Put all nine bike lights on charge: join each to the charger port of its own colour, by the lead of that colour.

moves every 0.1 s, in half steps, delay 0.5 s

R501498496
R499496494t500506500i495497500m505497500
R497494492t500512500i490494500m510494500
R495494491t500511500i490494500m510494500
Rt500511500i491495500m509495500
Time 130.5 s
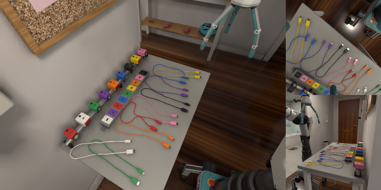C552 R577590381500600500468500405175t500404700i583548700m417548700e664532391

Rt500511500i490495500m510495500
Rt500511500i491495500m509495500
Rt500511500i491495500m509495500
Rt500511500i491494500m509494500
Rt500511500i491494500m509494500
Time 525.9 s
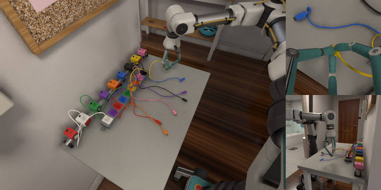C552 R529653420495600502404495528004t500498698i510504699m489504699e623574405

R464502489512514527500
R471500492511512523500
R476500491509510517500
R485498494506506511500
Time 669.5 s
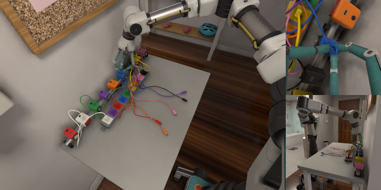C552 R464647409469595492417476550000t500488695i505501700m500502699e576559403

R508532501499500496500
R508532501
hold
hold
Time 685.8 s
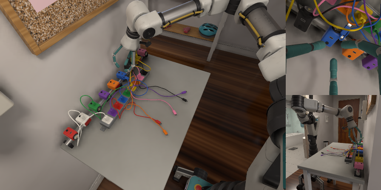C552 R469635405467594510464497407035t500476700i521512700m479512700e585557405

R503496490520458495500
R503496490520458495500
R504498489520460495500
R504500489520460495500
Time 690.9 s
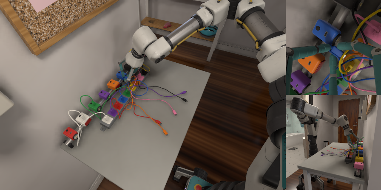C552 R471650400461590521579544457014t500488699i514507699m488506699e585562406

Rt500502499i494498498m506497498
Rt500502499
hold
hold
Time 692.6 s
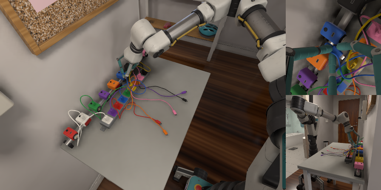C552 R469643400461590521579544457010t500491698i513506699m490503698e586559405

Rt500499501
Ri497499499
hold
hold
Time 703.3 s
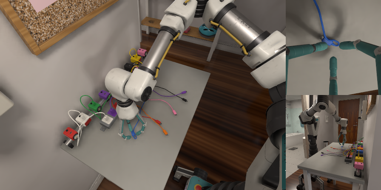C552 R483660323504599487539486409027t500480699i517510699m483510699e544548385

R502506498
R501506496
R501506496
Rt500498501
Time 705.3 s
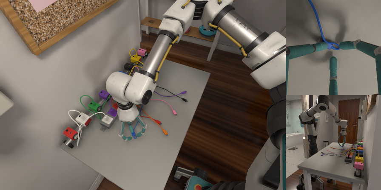C552 R483664323505599487536486408027t500480700i517510699m483510699e542550385

R514506470498464498500
R515506467500460498500
R515506465500458498500t500500501
R515504465500458498500
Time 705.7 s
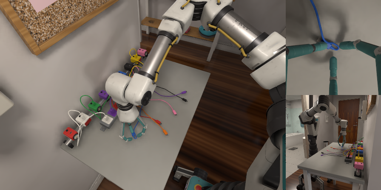C552 R484664322506599488542487410027t500480699i517510699m483510699e541551384

R512500470498460500500
R510498472498464500500t500501499
R508498475500466500500
R507496477500470500500e486498488
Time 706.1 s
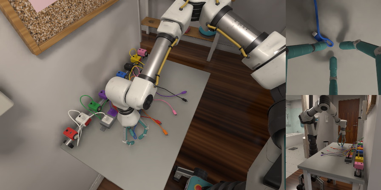C552 R486664318508599489558487420028t500479699i517510699m483510699e539550382

R508498483500476500500
R506498487500484500500
R505498491500490500500
hold
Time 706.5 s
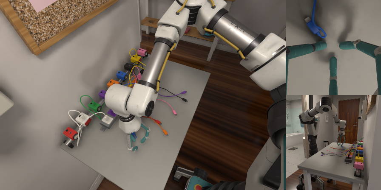C552 R488665313511599491575486436028t500479700i517510699m483510699e536552380

hold
hold
R500488500t500497500i503502500m497502500
R501476504502502500500t500496500i504502500m496502500
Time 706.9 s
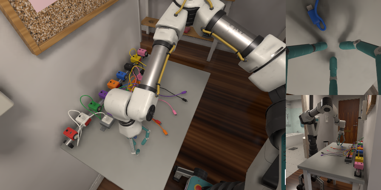C552 R489665311512599493584486448027t500480699i517510699m483510699e534552378

R501468508508506503500i503502500m497502500
R501468510517514508500
R502472512528520510500
R502474512532524513500e488446459
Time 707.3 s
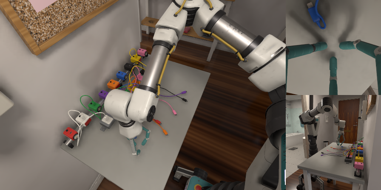C552 R489665310512599493585486450028t500479699i517510699m483510699e533552378

R502478512535526515500
R502480512535526517500
R504484514533526517500
R504486514533526519500
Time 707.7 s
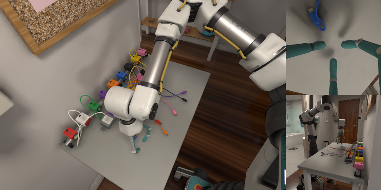C552 R489660313509600500582493444036t500476699i521512700m479512700e534546376

R502486514533526521500
R504488512531526522500
R502490512532524524500
R502492514530524524500e475478439
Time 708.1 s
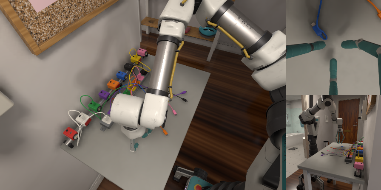C552 R489657316502598517574510433036t500476699i521512700m479512700e532539370

R502492516530524526500
R502492516530524528500
R503494518530522528500
R501494520528520528500
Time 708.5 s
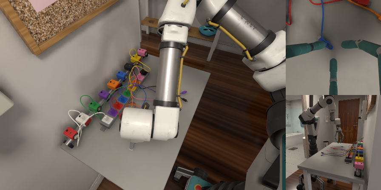C552 R489654320493593536560532427036t500476699i521512700m479512700e529533361

R501496522526518528500
R501498522524516527500
R503502520519512519500
R501506518512508512500
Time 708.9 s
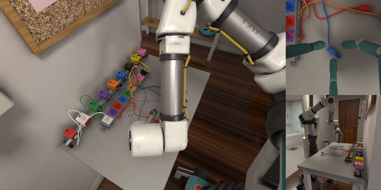C552 R488653324486584553543553427036t500476699i521512700m479512700e524530350

hold
R501502506503502504500
hold
hold
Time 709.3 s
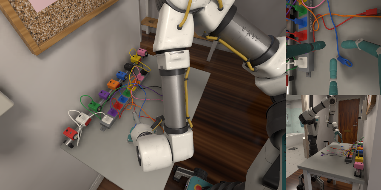C552 R488652329479572566525569433036t500476699i521512700m479512700e520530340

hold
R495504493i499499500m501499500
R488510486i499500500m501500500
R479518479500498500500m501500500
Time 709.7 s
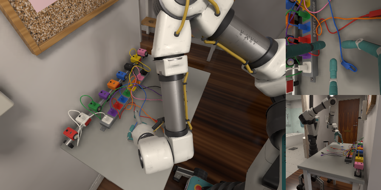C552 R488652332478568570521573435036t500476699i521512700m479512700e518532338

R474526475500496500500m499500500e477540497
R476536477i501500500m499500500e473560510
R481542481500496500500e473564512
R486544488500496500500
R493538493500496500500e483552511
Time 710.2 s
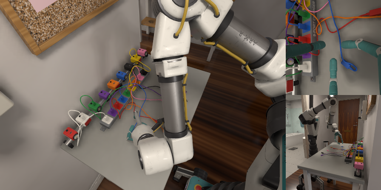C552 R487653331478568570520573435035t500476699i520512699m480512699e517532337

R497528494e489546520
R501520496500498500500t500502500i498499500m503499500e492542527
R502512498i497498499m503498499
Rt500506498i491495497m509496497
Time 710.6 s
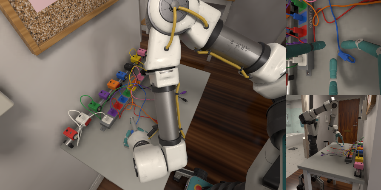C552 R483659327477568569522573435035t500476699i521512700m479512700e513541337

R502504498t500511497i486494496m513494496
R500502498t500511497i487493496m513493496
Rt500508498i489494497m511494497
R500500498t500505499i491496498m509497498
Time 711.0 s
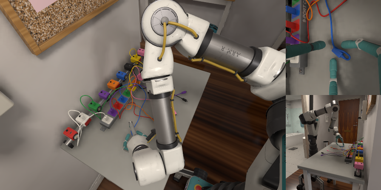C552 R482665327476568569523573436034t500476699i521511699m480511699e511549339

Rt500500501i496499500m504501500
R502500498m503502501
R502500498
Rm505500499
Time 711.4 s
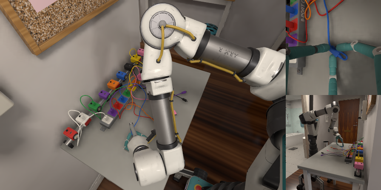C552 R482666327476568569523573436013t500487697i511506697m488504697e510550340

Rt500501500
R502500498
hold
Ri495499500
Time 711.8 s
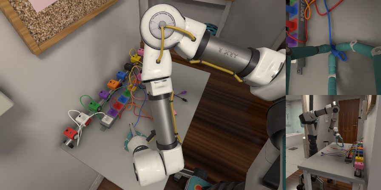C552 R482666327476568569523573436011t500488697i511505698m488504698e510551340

R500500498t500502500i494499499m506500498
Rt500503500i493498499m508499498
Rt500505499i491497497m510498497
Rt500506498i489496496m512496496
Rt500507498i487495496m513496496
Rt500502499i492498498m509499498
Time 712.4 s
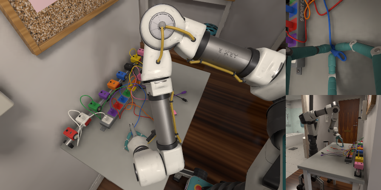C552 R482666326476568569523573436011t500489697i511504698m488503698e510551340

Rt500499501i494500499m506500499
hold
Rt500501500i493499498m508499498
R502500498t500503499i491498497m510498497
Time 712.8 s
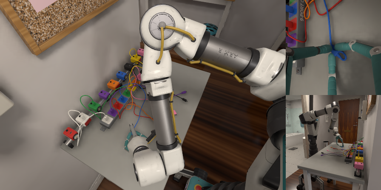C552 R482667326476568569523573436008t500491697i511503698m489503698e510551339

R502496498498502500500t500505498i488497496m512497496
R500490498496506499500t500503499i490497497m511498497
R498482498492512497500t500500501i493499499m507500498
R496478499490518497500t500499501
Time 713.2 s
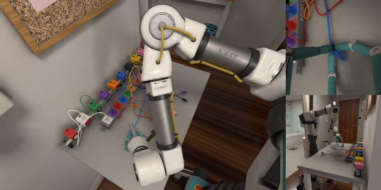C552 R482667326476568569523573436008t500491698i511503698m489503698e510551339

R494478501485526496500t500501500m508499498
R492478501479532497500
R492480503477536495500i492498497
R492480503475538498500
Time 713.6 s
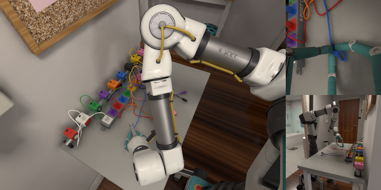C552 R482666326477569568523572435007t500493697i511503698m489502698e510551340

R492480503476540500500
R492480503474540500500i492498498
R493480505474540502500
R491482507474540504500e529496546
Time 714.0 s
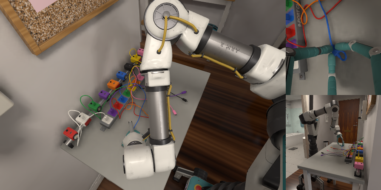C552 R482664327487575565515566426008t500492698i511504699m489503699e513549345

R491482507477540505500e531498548
R491482507477540505500e531500546
R493484507475540508500
R491486509475540510500
